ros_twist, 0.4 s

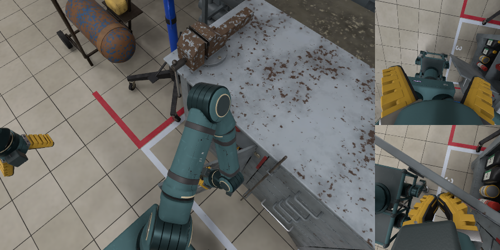R 152 -393 756, 52 22 -83, 37 -93 -2, 1. L 464 -11 1132, 0 0 -100, 0 -100 0, 87. Camera -13 -226 1772, 35 -25 -90, -67 -75 -5

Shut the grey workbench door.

right_twist: {linear: {x: -0.019, y: 0.050, z: -0.036}, angular: {x: 0.07, y: -0.23, z: -0.05}}
right_gripper: {position: 0.005}
left_twist: {linear: {x: 0.000, y: 0.000, z: 0.000}, angular: {x: 0.00, y: 0.00, z: 0.00}}
left_gripper: {position: 0.087}
